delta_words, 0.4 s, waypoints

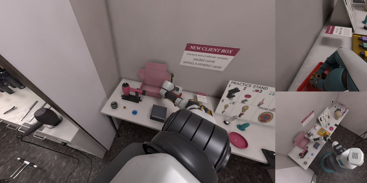R 379 658 632, 18 80 57, 95 1 -31, 2, tips 17 34 125, 16 59 126, 7 44 68, -10 41 60, -22 40 55. Base. Head -45 47. Camera 738, 0 73 68, 100 0 0

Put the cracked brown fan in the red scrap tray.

R right 5 down 49 near 6 close 2t500506498i501494498m500500500r500500500l500500500 B500500500 E501499
